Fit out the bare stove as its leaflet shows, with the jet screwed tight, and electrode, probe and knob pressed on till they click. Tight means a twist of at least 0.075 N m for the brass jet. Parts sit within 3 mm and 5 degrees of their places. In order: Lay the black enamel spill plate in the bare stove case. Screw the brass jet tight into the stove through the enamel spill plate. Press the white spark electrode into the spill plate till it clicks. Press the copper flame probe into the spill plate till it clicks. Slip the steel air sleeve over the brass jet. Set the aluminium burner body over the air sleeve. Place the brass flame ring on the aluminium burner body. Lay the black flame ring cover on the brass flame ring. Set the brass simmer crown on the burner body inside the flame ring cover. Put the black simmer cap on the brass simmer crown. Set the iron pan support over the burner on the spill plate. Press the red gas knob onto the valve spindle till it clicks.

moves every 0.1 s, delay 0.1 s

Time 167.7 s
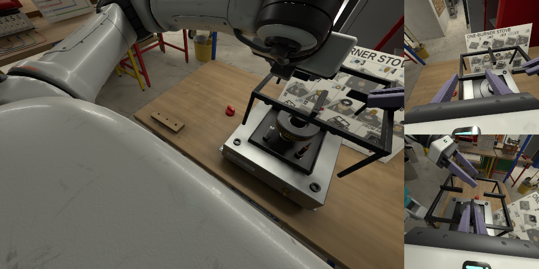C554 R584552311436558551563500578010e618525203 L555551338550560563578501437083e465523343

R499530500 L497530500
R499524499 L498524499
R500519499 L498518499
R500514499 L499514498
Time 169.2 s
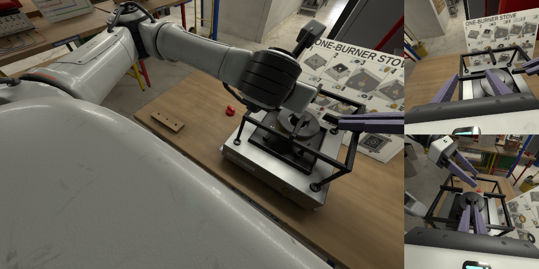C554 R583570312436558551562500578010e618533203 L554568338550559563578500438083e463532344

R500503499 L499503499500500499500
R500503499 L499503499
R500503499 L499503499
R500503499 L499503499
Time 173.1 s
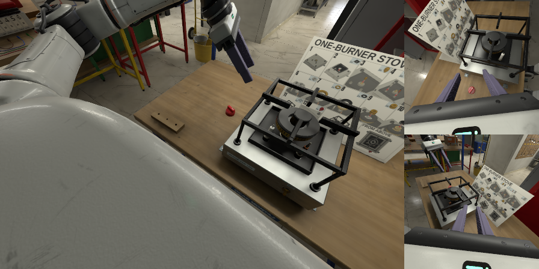C554 R612545276485556581598499518026e609528152 L537569362557581487471506405068e430532343

R522500470500518500500 L490550515500518506500
R522502470500517500500 L491551513501515505500e520511503
R520503472500516500500 L492552511501513504500
R516502477499513500500 L493550510501510503500
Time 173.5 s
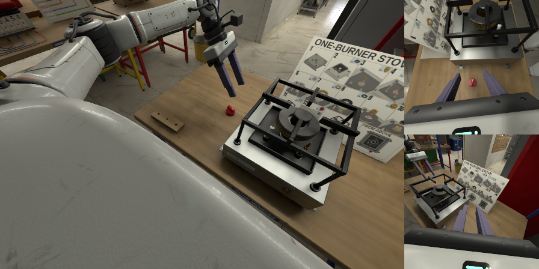C554 R621545262507555583600500491026e599531139 L532591369546585473446502416068e439538345

R511502484499509500500 L494548508501508503500
R506502492e495505496 L496537507501506502500
R502501498500501500500 L498525504500504502500
L499513502500502501500
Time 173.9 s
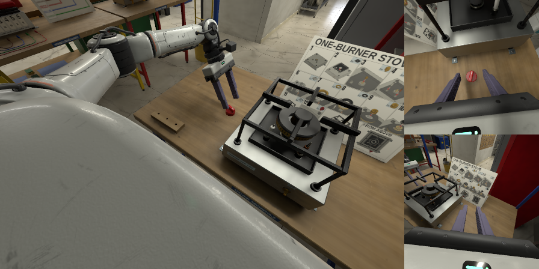C554 R625545256516556581598500480026e594533134 L530608372539586468436500423068e447544344

hold
L499500501501500500500
hold
hold
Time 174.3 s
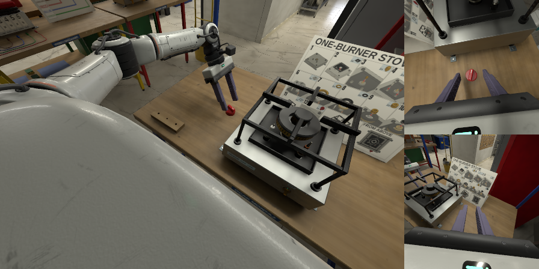C554 R625545257517556581598500480026e594533134 L530610372538587468435500424068e448545344

hold
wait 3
L503509498500503500500
L506518496500506500500
L506522495
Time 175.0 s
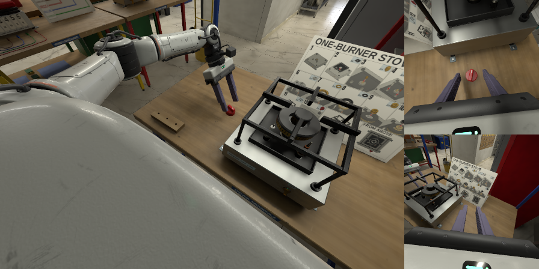C554 R625545257516556581598500480026e594533134 L531613372537587467433500426068e449546344

L505519496
L502512497
L501504499500500500500
hold
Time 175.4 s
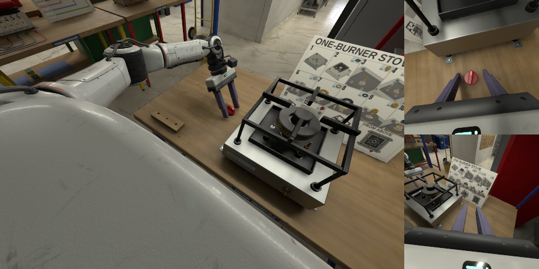C554 R625545257516556581598500480026e594533134 L533619370536587466431500427068e453549343

L500499500500500500460
L500499500500500500460
L500500500500500500460
L500500500
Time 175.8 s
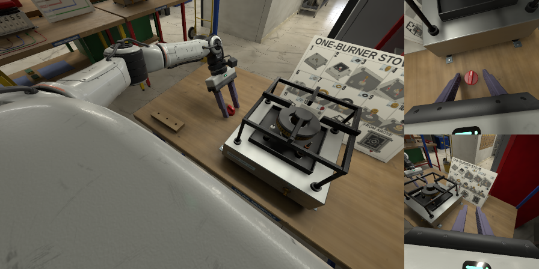C554 R625545257516556581598500480026e594533134 L533619370536587466431500427057e453549343

L500500500500500500460
L499500500500500500490
L500500500500500500490
L500500500500500500490
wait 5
L500489500
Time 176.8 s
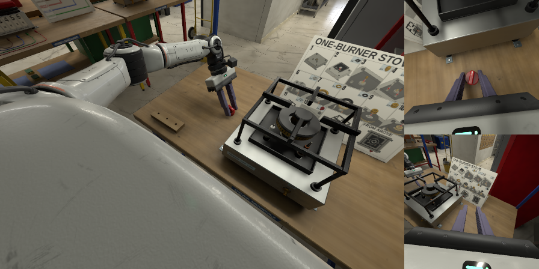C554 R625545257516556581598500480026e594533134 L533619370536587466431500427039e453549343

L499477500500499500500
L494469499500494498500
L489467496499489495500
L485465495498486493500
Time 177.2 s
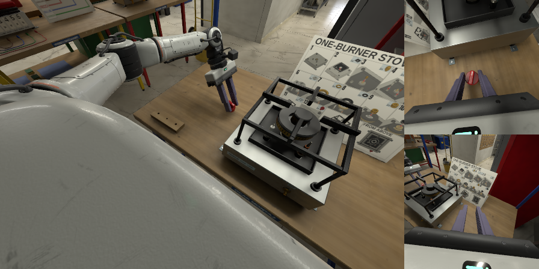C554 R625545257516556581598500480026e594533134 L531611370538586467434501425039e448546344

L484466494498485493500
L484467494498485493500e452487489
L483468495498484493500
L483467496498484493500
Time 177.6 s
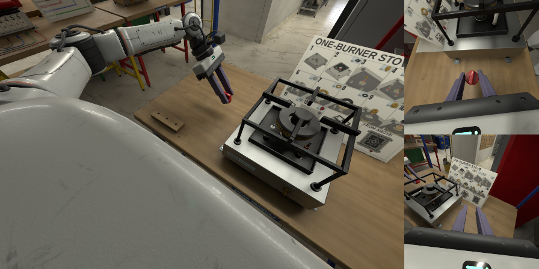C554 R625546257516556581598500480026e594533134 L525597368553581477453505412039e426542341

L482468495498484493500
L483467495498484493500
L483467496498484493500
L482467496499485493500
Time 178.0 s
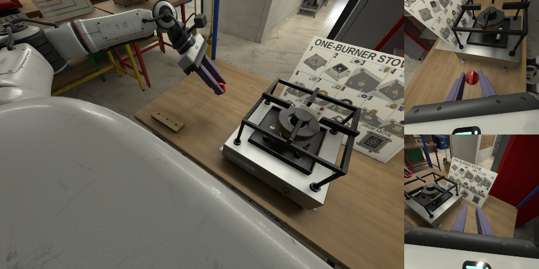C554 R625546257516556581598500480026e594533134 L517583366566575490477507403039e408537334

L482467496499485493500
L482467496498484493500
L482467496498484493500
L482467496499484493500
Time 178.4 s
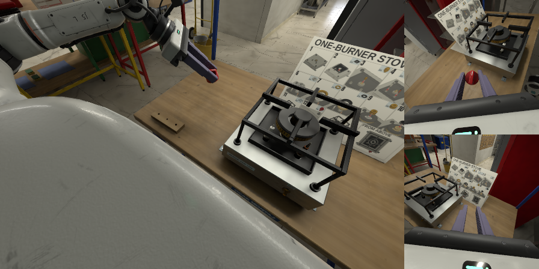C554 R625546257516556581598500480026e594533134 L509568364574567506502506400039e395532323

L481468497499484493500
L482469497499485493500
L483471497499486494500
L487477497499489495500e489499482
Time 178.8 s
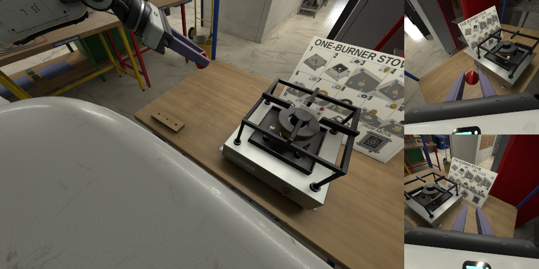C554 R625546257516556581598500480026e594533134 L501554363577559523527503404039e384528311

L491484498499493497500
L495493499499497498500
hold
L500500500500500500500
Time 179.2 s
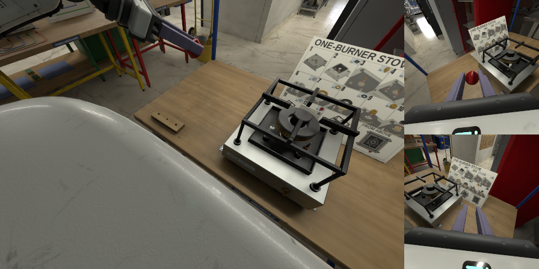C554 R625546257516556581598500480026e594533134 L497547362577556532538500408039e381527305

hold
hold
B499500500
B491500500
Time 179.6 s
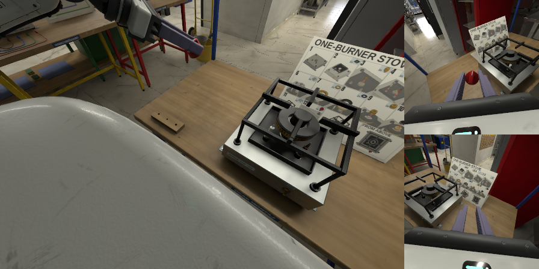C554 R625546257516556581598500480026e594533134 L497547362577556532538500408039e381527305

B477500500
B462500500
B451500500
B446500500
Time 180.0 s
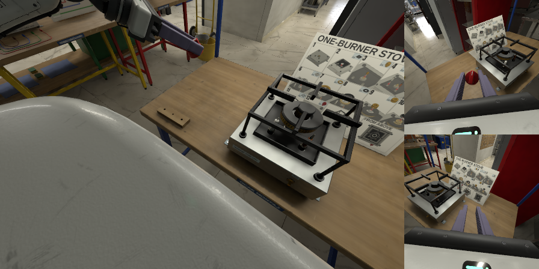C554 R625546257516556581598500481026e596533136 L497547362577556532538500408039e383527307

B447500500
B455500500
B467500500
B483500500
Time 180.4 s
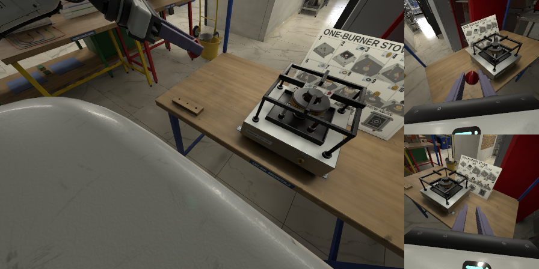C554 R625546257517556581598499480026e596533135 L497547362577556532538500408039e382527307

B496500495
B502500483
B502500467
R500500498e499504500 L501499499 B501500452
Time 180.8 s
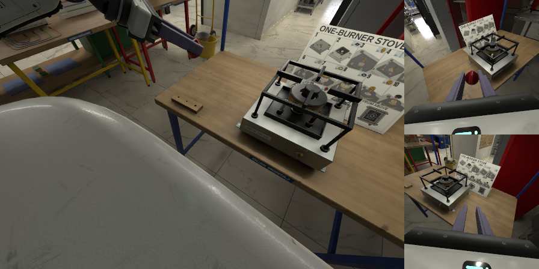C554 R625546257516556581598500480026e595533135 L497547362577556532538500408039e380527303

L501499499 B500500440
R501500499 L502500500 B499500434
B499500433
B499500436
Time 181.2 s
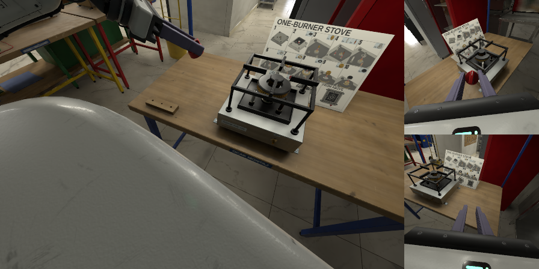C554 R625546256516556581598500480026e596534136 L497547362577556531538500408039e379527303

B500500443
B500500455
L499500500 B500500470
R499500501 L498500500 B500500487
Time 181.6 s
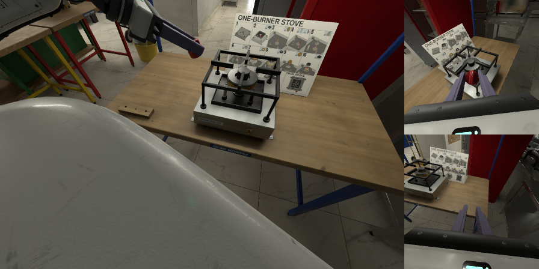C554 R625546256516556581598500480026e595534135 L497547362576556532538500408039e380527305

R499500502
L499500501
hold
hold
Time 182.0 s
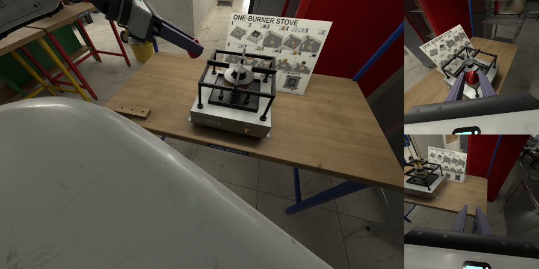C554 R625546257516556581598500480026e594534134 L497547362577556532538500408039e381527305

hold
Le500496499
Le499491497
Le499488496
Le500486496
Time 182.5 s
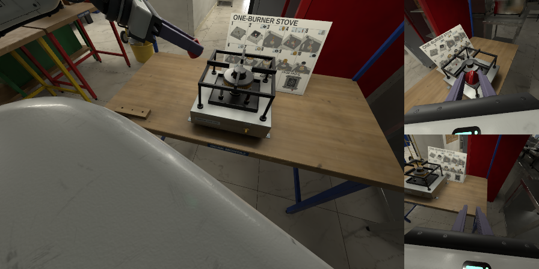C554 R625547257516556581598500480026e594534134 L497547362577556532538500408039e381526305

Le499486495
Le500485495
Le500485495
Le500483494
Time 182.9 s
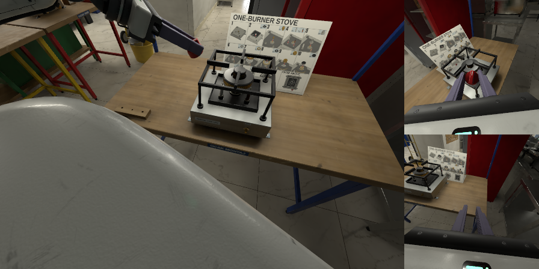C554 R625546257516556581598500480026e594534134 L497547362577556532538500408039e381519303

Le502482495
Le502480494
L501500499501500499500e502482493
L505502496503501497500e501489494
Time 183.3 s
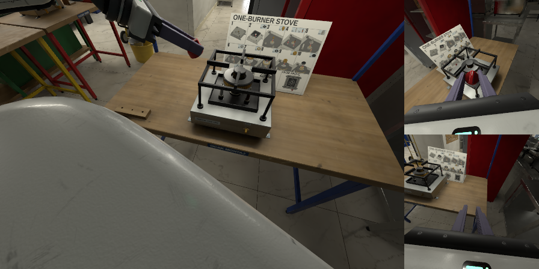C554 R625547257516556581598500480026e594534134 L497547362577556532538500408039e381512301

L510505493507502495500
L515509490510503491500
L518511486511504488500
L520511484509503485500
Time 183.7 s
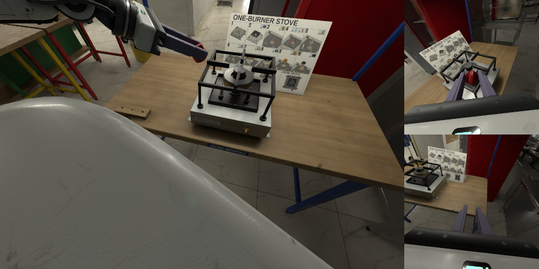C554 R625546257516556581598500480026e594534134 L501550359582547534536506407039e381508299

L521512484506502484500
L519512485503501482500e513496523
L517510486500500481500
L514510488498498481500
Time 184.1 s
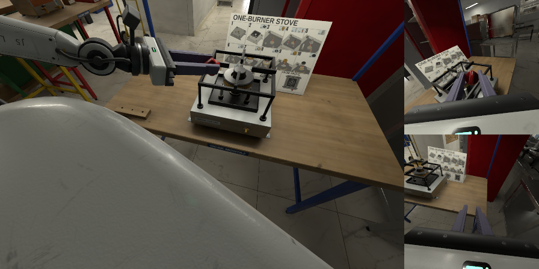C554 R625547257516556581598500480026e594534134 L509555352591523535535506406039e385506304

L513511489497497482500
L512512490496496483500
L512512491495496483500
L511513491495495483500
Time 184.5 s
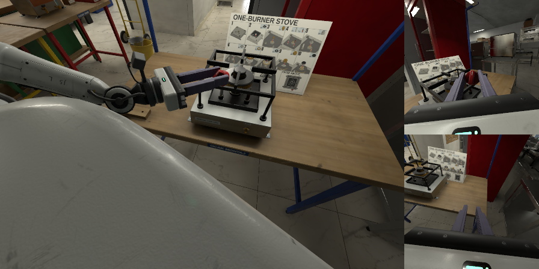C554 R625546257516556581598500480026e594534134 L515560347592499538538492408039e388522315

L511514492494493484500
L510515492494492485500
L510517492494491486500
L510517492494490486500
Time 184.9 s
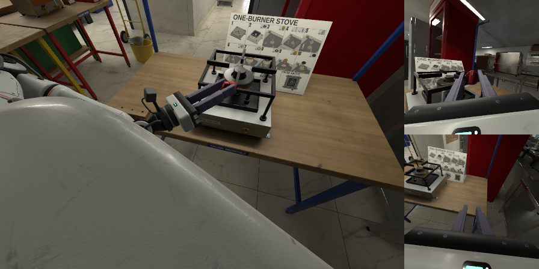C554 R625546257516556581598500480026e594534134 L520566343585480548543474413039e395546322

L510518492494489487500
L510520492495488488500
L509522492495486489500
L509524492496484491500
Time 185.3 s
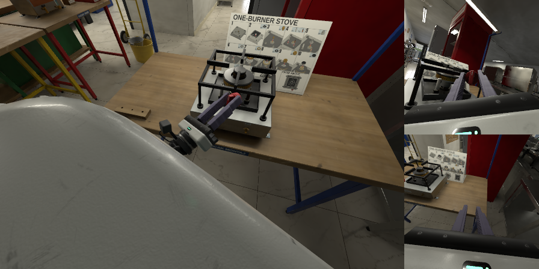C554 R625546257516556581598500480026e594534134 L524574340571469563550458424039e407573319

L509525491496484493500
L509525491498483495500
L509526491499482497500
L509527491501482500500
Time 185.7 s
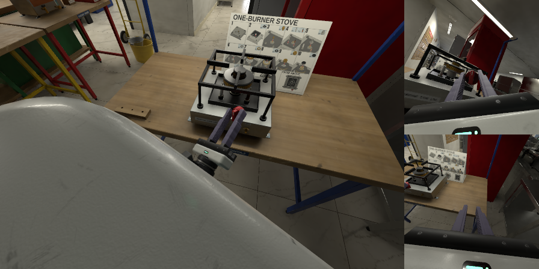C554 R625546257516556581598500480026e594534134 L528584336549466580561448440039e424594306

L509526490503483503500e541521473
L509525490505484506500e539515477
L508523491506485508500
L508522491507486509500
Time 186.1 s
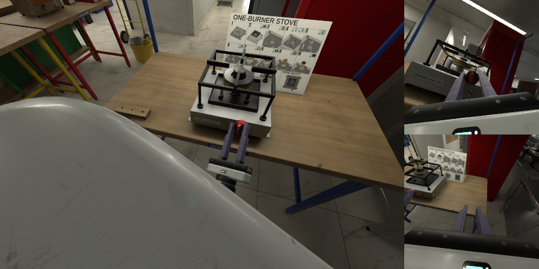C554 R625546257517556581598500480026e594534134 L531596332528462588577453456039e442604294

L508520492508487509500
L507518495507488508500e531503478
L507516499506490507500e527501479
L507511507503494505500e519500489
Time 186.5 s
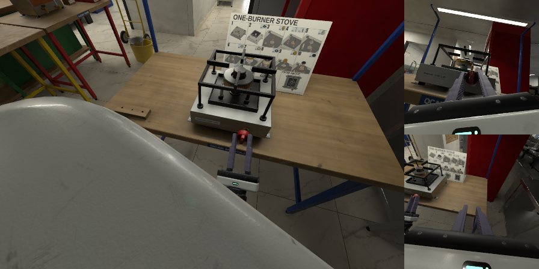C554 R625546257517556581598500480026e594534134 L535605328515454588589468468039e457607284

L506505513501497503500
L503502510
hold
hold
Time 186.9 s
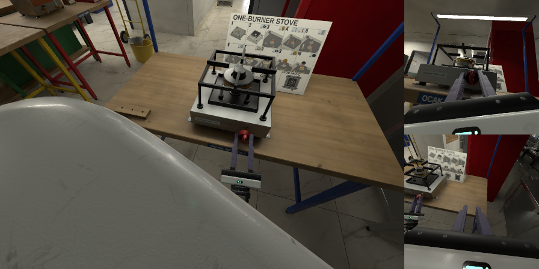C554 R625547257516556581598500480026e594534134 L537608332512452587593474473039e462607282

L500500500
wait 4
L502500502
L503500503500500499500
L503500504
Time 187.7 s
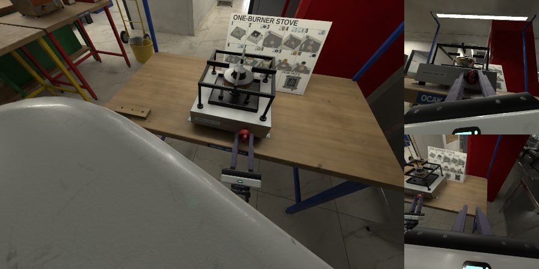C554 R625546257516556581598500480026e594534134 L537608333512452587593474473039e463607282

L502500505
L501499505
L501500505
L501500506
